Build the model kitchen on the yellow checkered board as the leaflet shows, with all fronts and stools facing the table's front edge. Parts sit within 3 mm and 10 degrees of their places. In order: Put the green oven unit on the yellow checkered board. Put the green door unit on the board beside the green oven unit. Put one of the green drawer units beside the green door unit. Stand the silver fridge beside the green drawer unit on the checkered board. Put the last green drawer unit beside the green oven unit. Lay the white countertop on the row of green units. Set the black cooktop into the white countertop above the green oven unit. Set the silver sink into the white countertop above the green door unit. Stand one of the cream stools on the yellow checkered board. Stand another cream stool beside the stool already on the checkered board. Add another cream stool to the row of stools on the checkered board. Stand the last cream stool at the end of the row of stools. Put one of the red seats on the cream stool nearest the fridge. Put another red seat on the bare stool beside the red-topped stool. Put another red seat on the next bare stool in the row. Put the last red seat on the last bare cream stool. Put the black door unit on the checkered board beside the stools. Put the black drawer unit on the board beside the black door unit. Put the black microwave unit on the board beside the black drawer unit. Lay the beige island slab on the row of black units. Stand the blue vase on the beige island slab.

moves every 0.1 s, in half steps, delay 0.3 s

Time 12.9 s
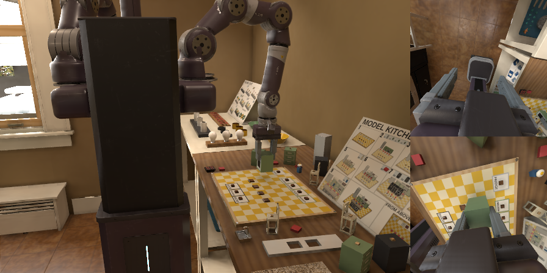C517 R557600509500600501599500515047e558473508 L405562578500600500599500516094e402448537

R556500429
R544512444
R532522459
R519524476
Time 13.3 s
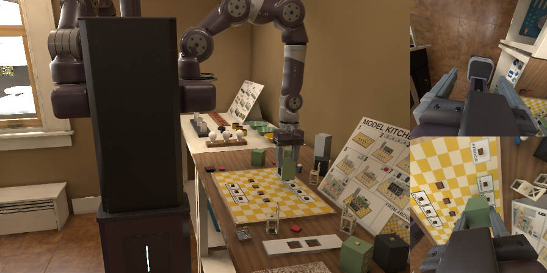C517 R572600490500600500599500516047e563473490 L405562578500600500599500516094e402448537

R507520489500498500500
R501510496
R499502498
hold
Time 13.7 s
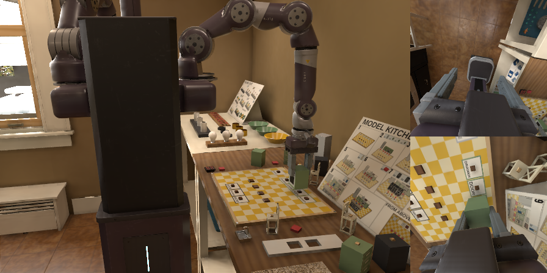C517 R579604481500600500599500516047e565478482 L405562578500600500599500516094e402448537

hold
hold
R501500497499500498500
R502504495499500496500
R501506496
